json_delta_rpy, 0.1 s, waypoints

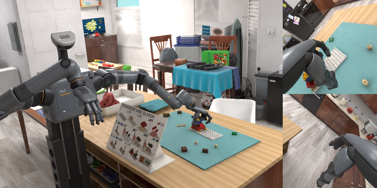R 495 -102 408, 0 0 -100, 100 0 0, 96, tips 17 -13 122, 29 106 123, 6 107 125, -18 107 121. L 455 649 111, 0 1 -100, -39 -92 -1, 27, tips 17 -16 108, 27 -77 109, 6 -43 75, -13 -40 66. Base. Camera 1560 -650 862, -76 58 -30, 63 78 -8

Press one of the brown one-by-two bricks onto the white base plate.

{"right": {"position": {"x": -0.3, "y": 0.0, "z": 0.2}, "thumb": {"thumb_x": 0.0, "thumb_y": 0.1, "thumb_z": 0.0}}, "left": {"position": {"x": 38.4, "y": -34.4, "z": -11.9}, "rotation": {"roll": -0.3, "pitch": -0.5, "yaw": -9.1}, "thumb": {"thumb_x": 0.1, "thumb_y": 0.1, "thumb_z": 0.0}, "index": {"index_x": 0.5, "index_y": 0.0, "index_z": 0.0}, "middle": {"middle_x": 0.0, "middle_y": -0.4, "middle_z": -0.5}, "ring": {"ring_x": -0.2, "ring_y": -0.2, "ring_z": -0.1}}, "base": {"forward": -0.2, "left": 0.0, "turn_left": 0.0}}
